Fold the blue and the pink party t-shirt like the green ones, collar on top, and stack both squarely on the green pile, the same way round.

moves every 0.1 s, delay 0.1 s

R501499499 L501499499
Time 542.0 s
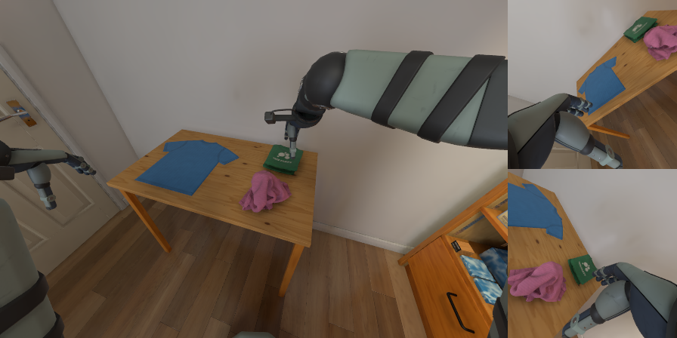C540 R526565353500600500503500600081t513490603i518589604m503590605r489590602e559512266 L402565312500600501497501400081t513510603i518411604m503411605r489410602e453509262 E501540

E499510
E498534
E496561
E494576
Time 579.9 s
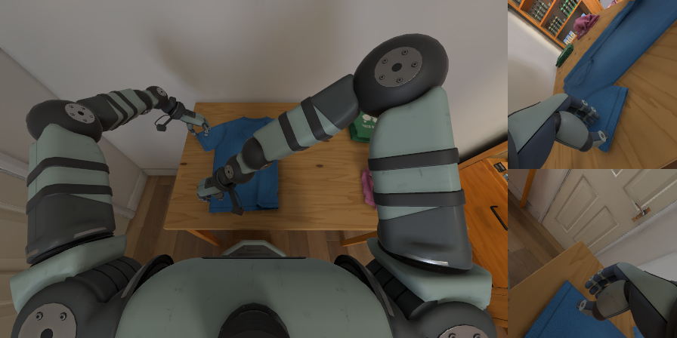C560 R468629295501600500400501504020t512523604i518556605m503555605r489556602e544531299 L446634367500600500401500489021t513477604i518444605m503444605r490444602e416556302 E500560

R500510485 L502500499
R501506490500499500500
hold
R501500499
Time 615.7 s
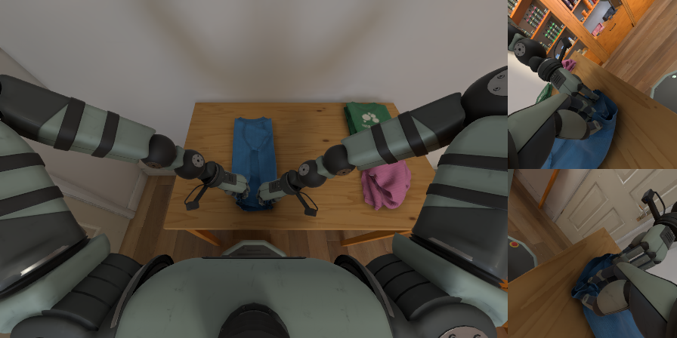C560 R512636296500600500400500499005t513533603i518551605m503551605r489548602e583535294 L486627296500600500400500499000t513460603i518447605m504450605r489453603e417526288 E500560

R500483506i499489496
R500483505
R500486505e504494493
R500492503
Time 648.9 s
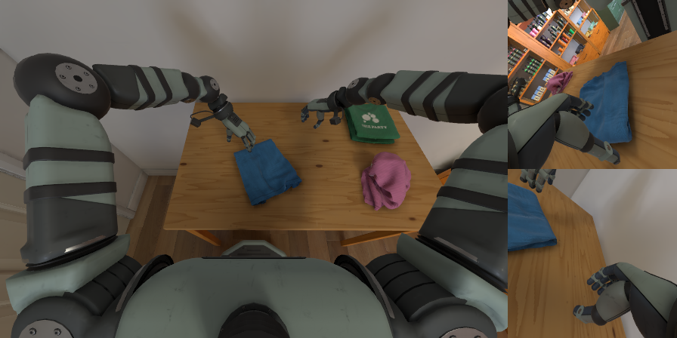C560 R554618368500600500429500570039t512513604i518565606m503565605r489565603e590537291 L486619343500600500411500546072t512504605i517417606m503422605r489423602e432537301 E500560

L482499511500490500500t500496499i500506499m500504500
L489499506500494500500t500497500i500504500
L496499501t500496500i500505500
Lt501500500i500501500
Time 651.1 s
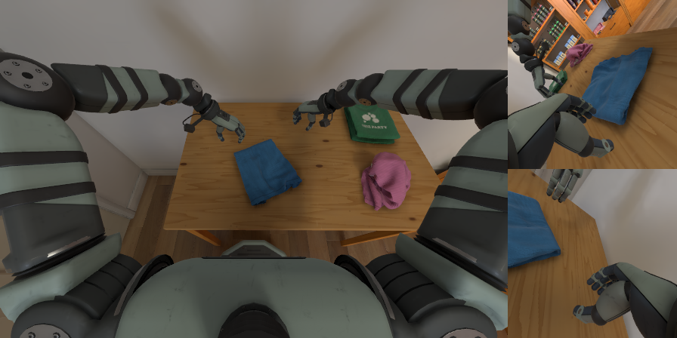C560 R545619365501600499429502570039t512513604i518565606m503565605r489565603e587535292 L479619347498600499400499505050t512491605i517430605m503429605r490429602e423535297 E500560

R486500495500500499500 L501500498500485501500t500495500i500503500m500503500r500502500
R486501495499500499500 L501500498500485500500t500503500i500499500m500501500
R485501495e494502504 L501500498500485500500t500502500m500501500r500502500
R485501494e494502504 L501500498500484501500r500501500
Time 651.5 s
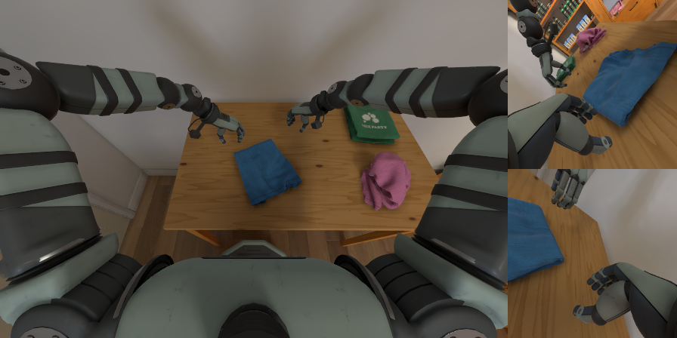C560 R539619364502600498428503570039t512513604i518565606m503565605r489565603e584534293 L480619346498600499402497483042t513487605i517433605m504431605r490431602e421533295 E500560

R486501494500500499500t500501500i500499500m500499500r500499500e493501504 L501500498499483501500t499500500i500501500m500501500r500501500
R487501495 L501500498499483501500t500499500r500501500
R486501495499500499500 L501501498500483501500m500502500r500502500
R486501495 L502501498500483501500t500496500i500502500
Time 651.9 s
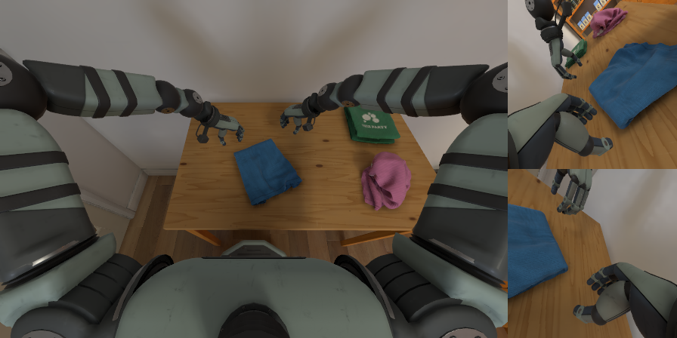C560 R533620362503600498428504570038t512514604i518564606m503565605r489565603e581534294 L480619346497600497409496459044t512489605i517433605m504432605r490432602e420531293 E500560

R486502495 L502501498500483501500t500499500
R488502496500499500500 L502501498500483501500t500497500i500502500m500501500r500501500
R488502496500499499500 L503501498500483500500t500492499i500505500m500503500r500502500
R488502497499500499500 L503502498500483500500t500498500i500501500m500501500
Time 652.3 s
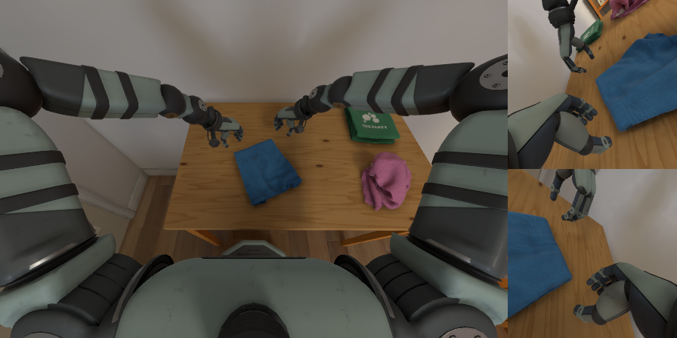C560 R527621360503600497428505569037t512514604i518564606m503564605r489565603e578533296 L481620345496600496422494437040t513487605i517434605m504434605r490433602e422528292 E500560

R489502496 L502502499499484501500t500501500i501501500m500502500
R489502496 L502502499499484501500t500503500r500501500e509499503
R490502497 L502501499500483501500
R490503497499499499500 L502502498500484501500
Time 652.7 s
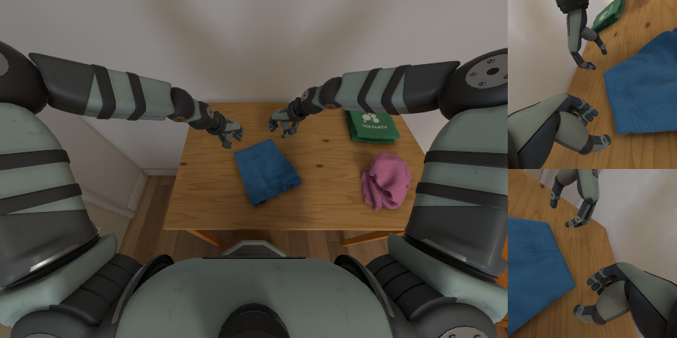C560 R522622359504600496428506569037t512514604i518564606m503564605r489565603e575533297 L482621345497600494441493420036t513485605i518436605m504436605r490435602e425527293 E500560

R491503497 L503503499499485501500
R491504497499499499500 L503504499499485500500
R492504498499499499500 L503505499499486500500
R492505498499499499500 L503506499498487500500
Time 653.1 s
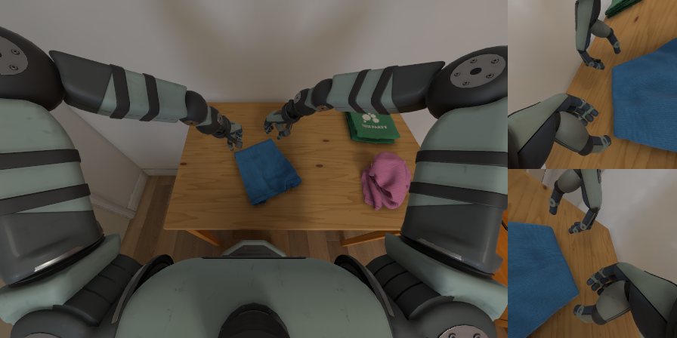C560 R518623358506600494427508568037t512514604i518564606m503564605r489565603e571534298 L483622345497600493461492408036t512485604i518436605m504436605r490435602e431526294 E500560

R493506498500499499500 L503507499498487500500
R494507498500499499500 L503507499499487501500
R494506498499499499500 L504508499499488501500
R495505498 L504508499499489500500
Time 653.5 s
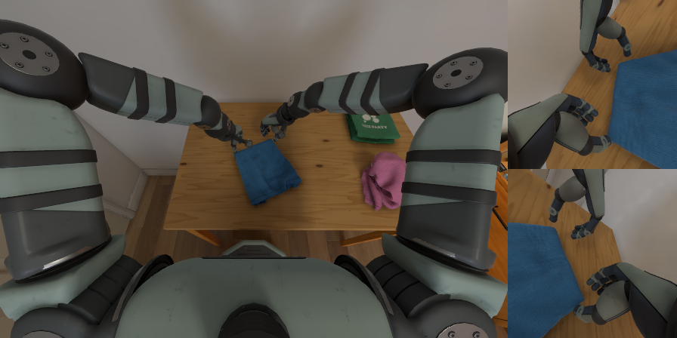C560 R515626358508599493426510567037t512514604i518564606m503564605r489565603e568535300 L484626345498599490480490403036t512485604i518436605m504436605r490435602e438527296 E500560

R495506498499499499500 L503507499499489500500
R495506498 L502506499499489500500
R496505499 L502506499499491500500
R498502499 L502503499500495500500
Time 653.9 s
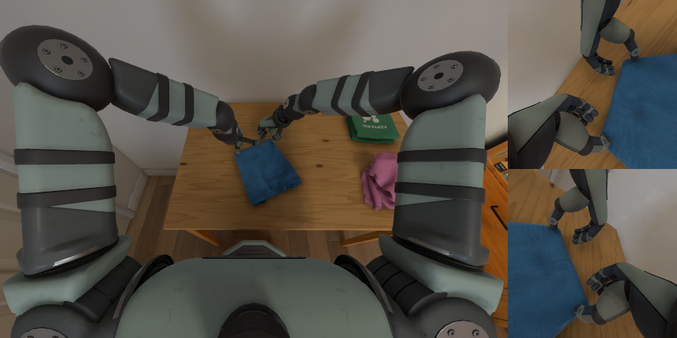C560 R513629357509599492426512566037t512514604i518564606m503564605r489565603e565537301 L485629345500599488497488401036t512485604i518436605m504436605r490435602e444529298 E500560

hold
hold
L499500499500500500500
hold
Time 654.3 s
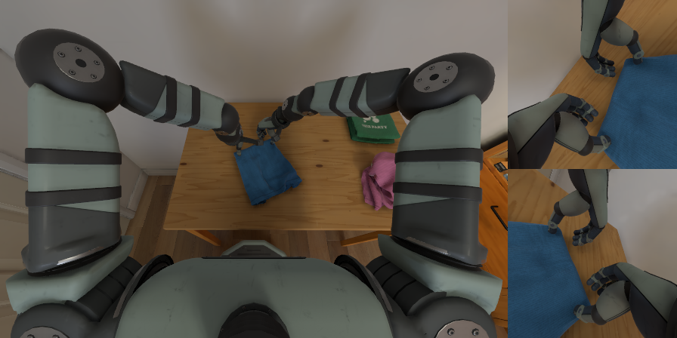C560 R513630357509599492426512566037t512514604i518564606m503564605r489565603e565537302 L486630345500599488501488401036t512485604i518436605m504436605r490435602e445530299 E500560

R500501500 L499502499
R499503502 L500503499
R498505502 L500505499
R498506501 L499506500
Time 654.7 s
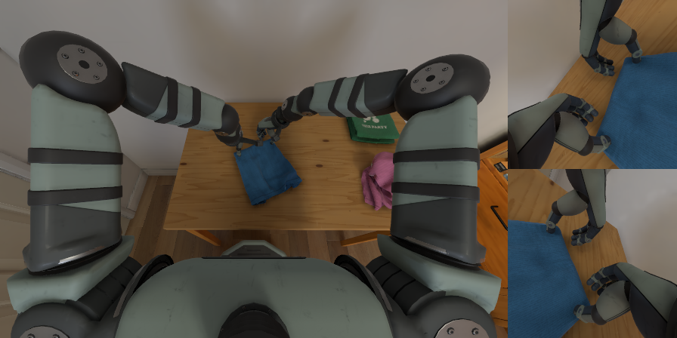C560 R512631358509599492426512566037t512514604i518564606m503564605r489565603e565538302 L486631345500599488501488401036t512485604i518436605m504436605r490435602e445531299 E500560

R499506501 L499506500
R500506500 L500506499
R500506499 L500506499
R500506499 L500506499
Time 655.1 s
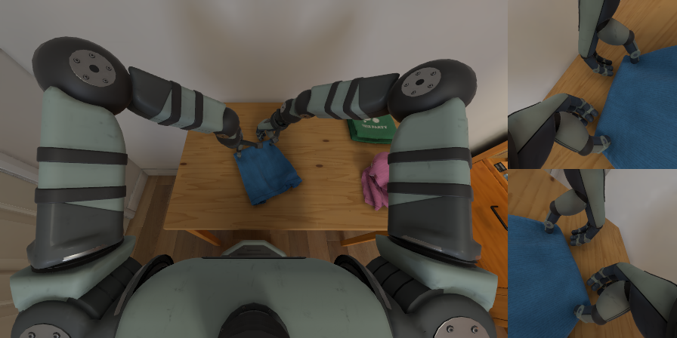C560 R512634359509599492426512566037t512514604i518564606m503564605r489565603e564540303 L486634345500599488501488401037t512485604i518436605m504436605r490435602e446532300 E500560

R500506499 L500506499
R500505499t500501500 L499505499
hold
R500501499
